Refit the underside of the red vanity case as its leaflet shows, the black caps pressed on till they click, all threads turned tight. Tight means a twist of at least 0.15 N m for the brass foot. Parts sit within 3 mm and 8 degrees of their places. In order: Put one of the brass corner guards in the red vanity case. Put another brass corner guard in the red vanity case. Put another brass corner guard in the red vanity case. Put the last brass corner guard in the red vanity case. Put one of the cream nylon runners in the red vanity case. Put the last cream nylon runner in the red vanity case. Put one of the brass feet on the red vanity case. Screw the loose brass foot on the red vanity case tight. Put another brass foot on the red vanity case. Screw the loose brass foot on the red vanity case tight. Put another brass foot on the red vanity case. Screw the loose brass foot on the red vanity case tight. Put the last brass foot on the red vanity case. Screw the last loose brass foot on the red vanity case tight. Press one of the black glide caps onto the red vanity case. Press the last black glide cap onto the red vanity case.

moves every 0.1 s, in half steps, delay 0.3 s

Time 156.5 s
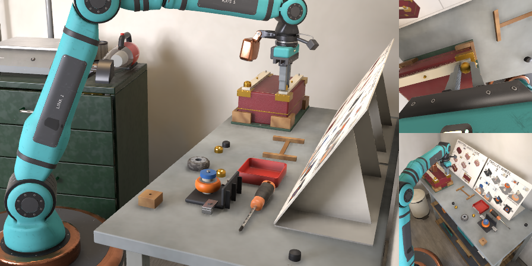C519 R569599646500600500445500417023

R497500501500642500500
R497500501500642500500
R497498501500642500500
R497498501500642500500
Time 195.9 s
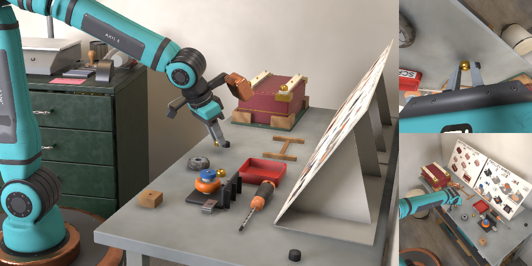C519 R520619593539590518457500590022

R540432658502472501500
R541434660502472501500
R540432662502472501500
R538434661502472501500
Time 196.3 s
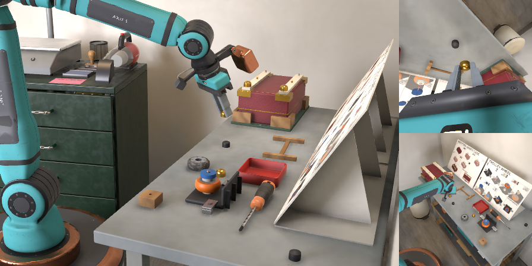C519 R526605612536591522447501585022

R539434659503472499500
R541434660503472499500
R541434660504472498500
R544440662504472498500
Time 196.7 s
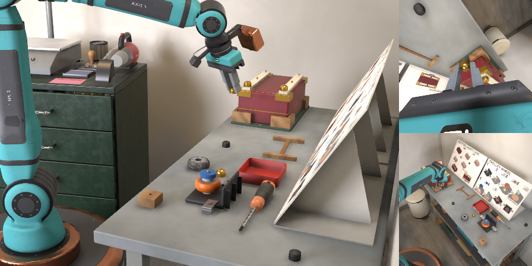C519 R533593641531591527433500574022

R549448663504474498500
R559466662504478498500
R567484660503484499500
R577506654503490499500
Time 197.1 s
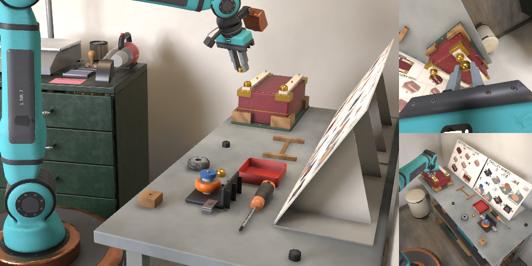C519 R539585663527591532424500565022

R584524647503494499500
R583540632
R577550617
R553556582
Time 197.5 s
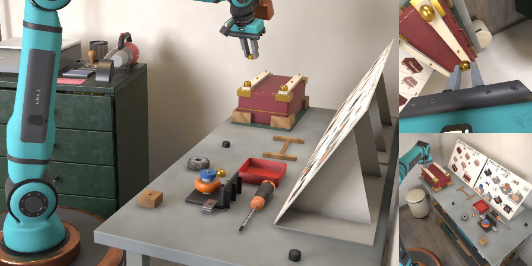C519 R550583688524591534418500558022

R530556546
R512542519
hold
hold
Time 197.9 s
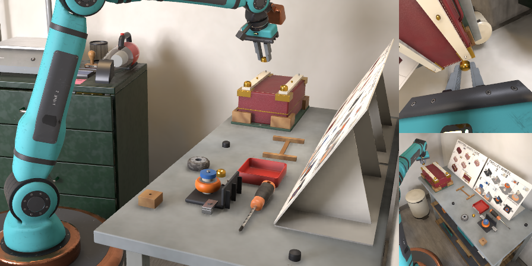C519 R562592707524590535418500557022

hold
hold
R497500501
R496504502
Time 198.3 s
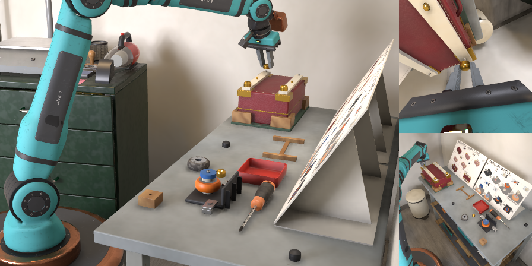C519 R563595707524590536418500557022

R496506502
R497508501
R496508500
R497508498
hold
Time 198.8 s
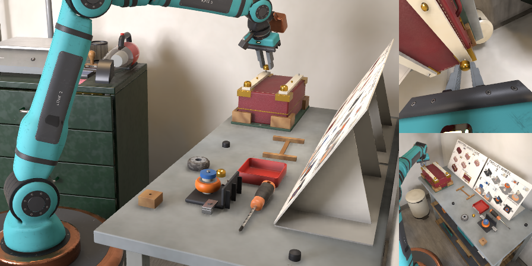C519 R563596708525590536418500557022

hold
hold
R497498501500500500512
hold
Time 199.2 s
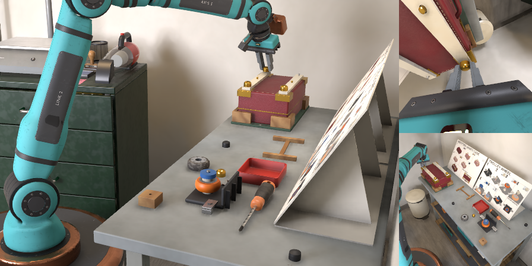C519 R563598708525590536418500557022

hold
hold
R497498501496500502500
R497500498478498513500
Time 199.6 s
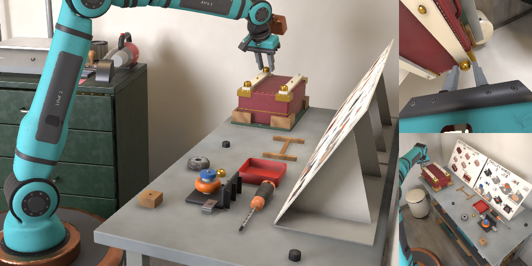C519 R563598708524590536418500557034

R495502497458492526500
R495502497441466532500
R496500495435436531500
R496498495448404520500
R496496495469382509500
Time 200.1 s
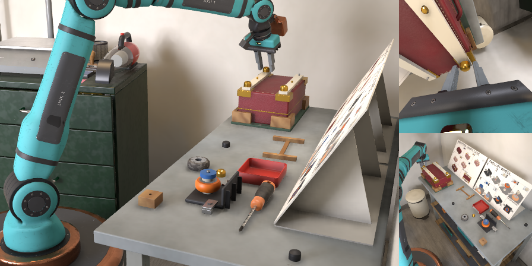C519 R562598707516596524416500555034

R496494495486370503500
R497496498495364501500
R497498501497362501500
R497500501500362500500
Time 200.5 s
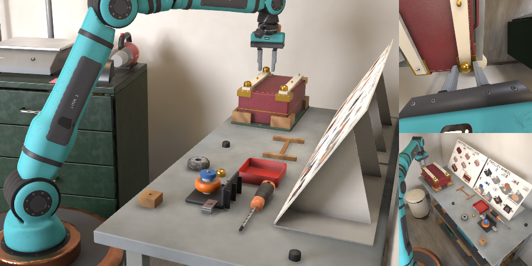C519 R562599707501600501400501506034

R497498501500364500500
R498496499500366500500
R497496501500374500500
R497498501500388500500
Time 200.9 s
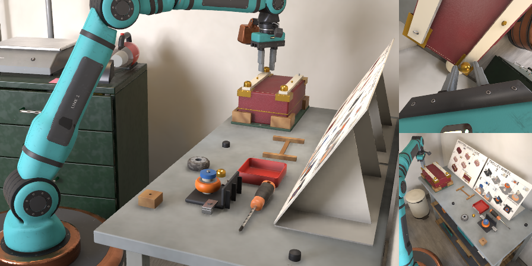C519 R562599707500600500424500435034

R497498501500414500500
R498498499498440499500
R498496499498466499500
hold
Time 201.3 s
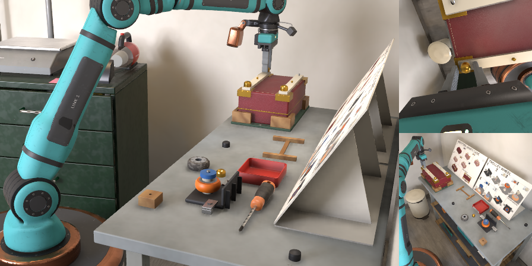C519 R562599707500600501483501402034

R496496500
hold
hold
hold
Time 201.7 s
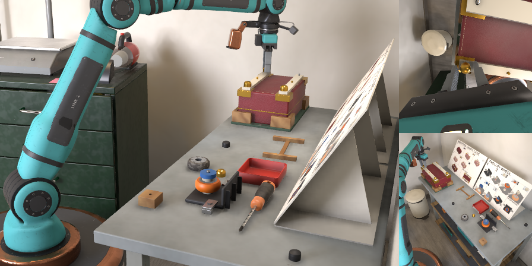C519 R562599707500600500503500400034

R497498501500500500466
hold
hold
hold
R497498501500508500500
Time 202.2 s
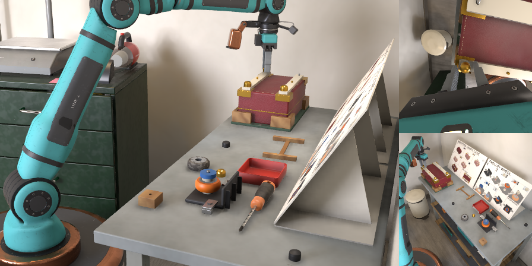C519 R562599707500600500503500400024

R497498501500524500500
R497500501500552500500
R497500501500588500500
R497500501500618500500
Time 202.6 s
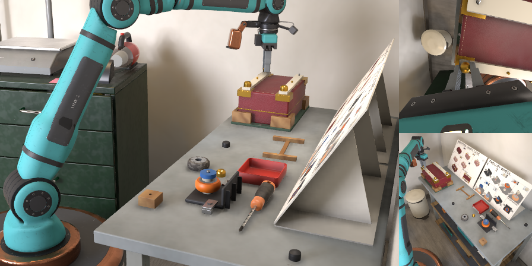C519 R562599707500600500501500400022

R497500501500634500500
R497500501500640500500
R497500501500642500500
R497500501500642500500
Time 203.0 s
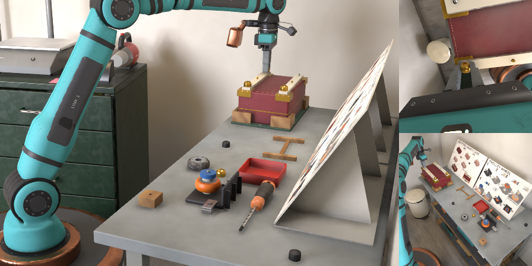C519 R562599707500600500446500416022

R497500501500642500500
R497500501500642500500
R497500501500642500500
R497500501500642500500
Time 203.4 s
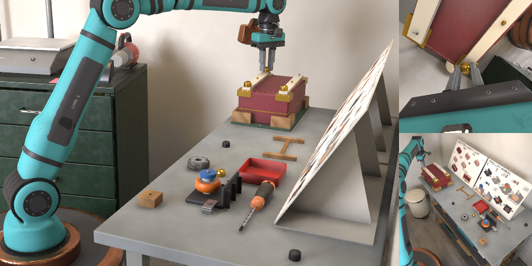C519 R562599707500600500405500469022

R497500501501642498500
R497500501501642498500
R497500501500644500500
R497500501500644500500
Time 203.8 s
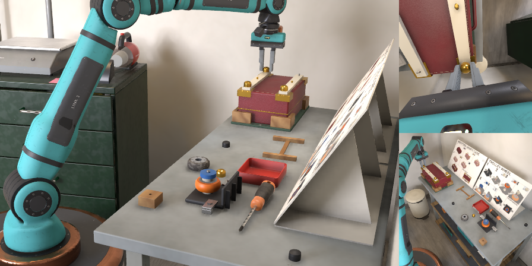C519 R562599707500600500411500546022

R497500501500642500500
R497498501500642500500
R497498501500642500500
R497498501500642500500
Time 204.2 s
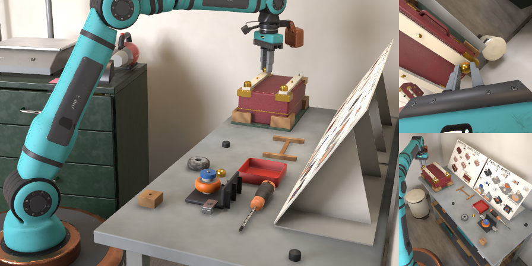C519 R562599707500600500470500596022

R497498501500642500500
R497498501500642500500
R497498501499642502500
R497498501499642502500
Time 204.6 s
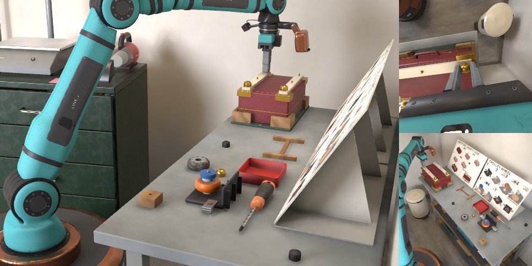C519 R562599707500600501556499583022

R497498501499642502500
R497498501500642500500
R497498501500642500500
R497498501500618500500
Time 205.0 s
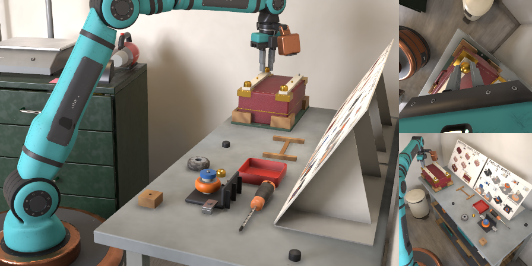C519 R562599707500600500596500528022

R497498501499576502500
hold
hold
hold
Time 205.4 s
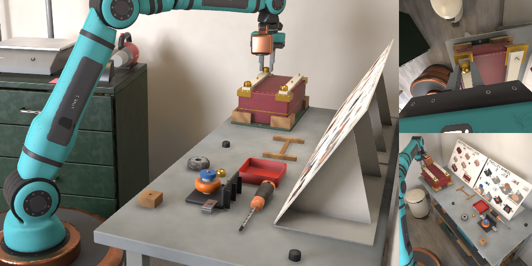C519 R562599707500600500588500453022

hold
R497498501502500501510
hold
hold
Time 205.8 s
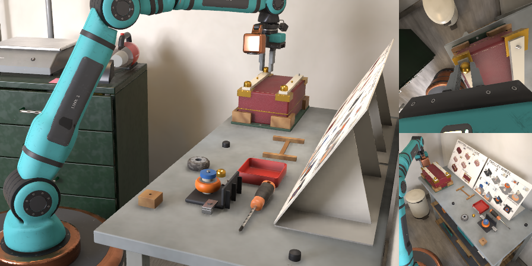C519 R562599707500600499586500448022

hold
R497496498501498498500
R498496499501484498500
R497496501501464498500
R497496501500428500500
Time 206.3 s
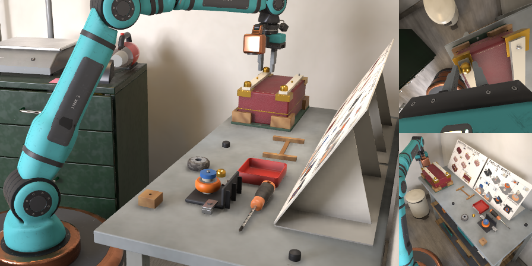C519 R562599707499600500586501448032

R497498501498396499500
R497498501498374499500
R497498501500364500500
R496496500500360500500
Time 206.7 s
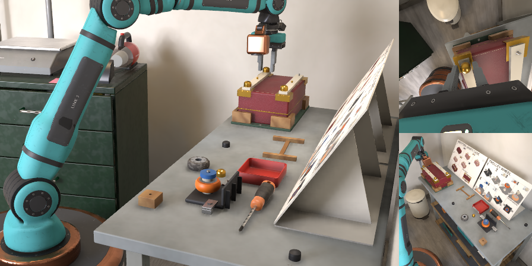C519 R562599707500600501595500470032

R497496498501358498500
R497496498501358498500
R497496501501358498500
R497498501501358498500
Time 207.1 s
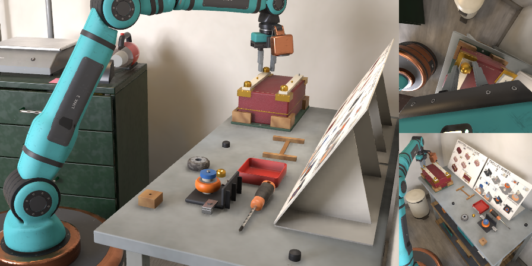C519 R562599707499600500585501552032

R497498501501358498500
R498496499500358500500
R498496499500358500500
R497496501500358500500
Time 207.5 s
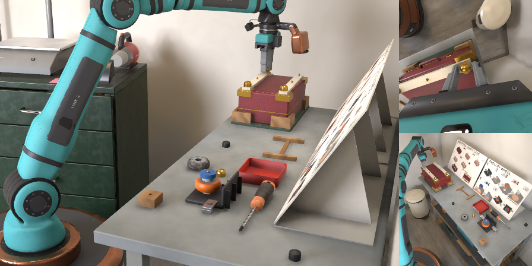C519 R562599707500600500523500597032

R497498501501360498500
R496496500501360498500
R498496499500360500500
R498496499500358500500
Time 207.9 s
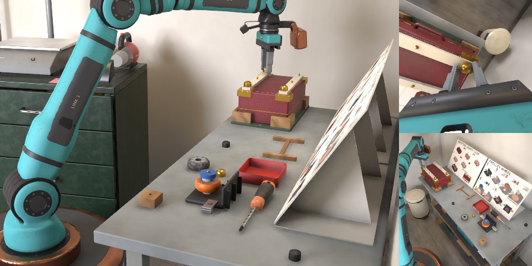C519 R562599707500600500446500584032

R498498499500358500500
R497498501502358501500
R496496500500358500500
R497498501500358500500
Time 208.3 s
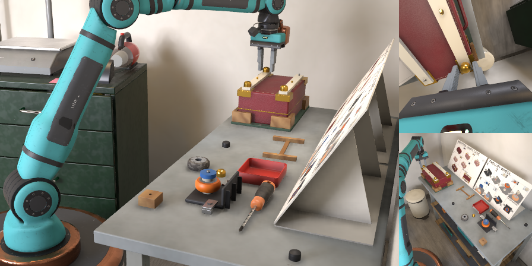C519 R562599707500600500405501531032

R497498501500358500500
R497498501499360502500
R498496499499360502500
R498496499500360500500
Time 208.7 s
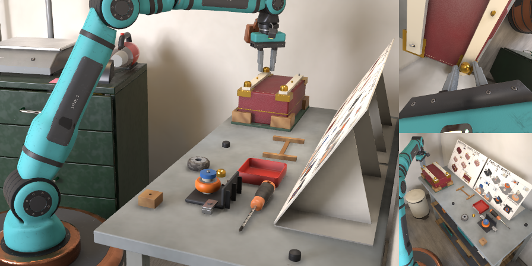C519 R562599707501600500411501454032

R497496501500366500500
R497496501500402500500
R497498501498444499500
hold
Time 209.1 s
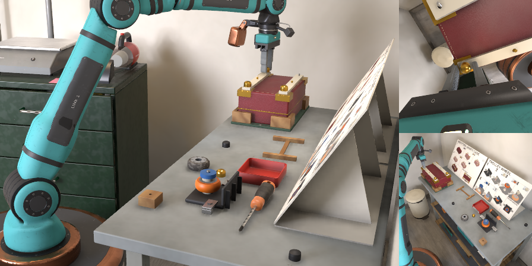C519 R562599707500600500470500405032

hold
hold
hold
R497496501500500500468
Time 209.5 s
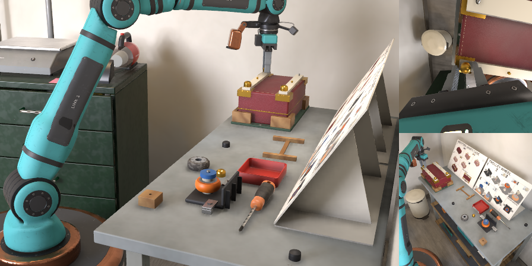C519 R562599707500600500503500400032

hold
hold
hold
R497496501500510500500
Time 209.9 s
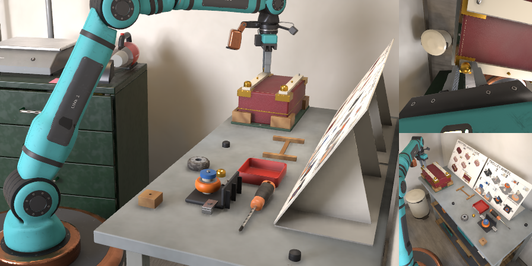C519 R562599707500600500503500400023

R497496501500524500500
R497496501500552500500
R497496501500588500500
R497496501500618500500
R497496501500634500500
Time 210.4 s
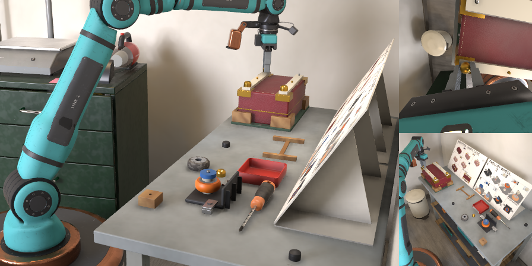C519 R562599707500600500492500400023

R497496501500638500500
R497496501500640500500
R497496501500642500500
R497496501500642500500
